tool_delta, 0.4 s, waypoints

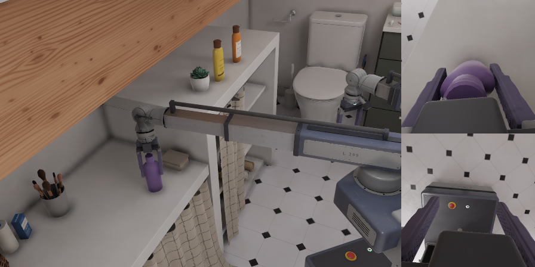R 553 952 1307, 0 100 0, 96 0 29, 80. L -266 942 1082, 4 95 -30, -99 0 -12, 61. Camera 1733, -5 58 81, 100 8 0

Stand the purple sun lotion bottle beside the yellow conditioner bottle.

R501500488500500500500 L504500489500500500492
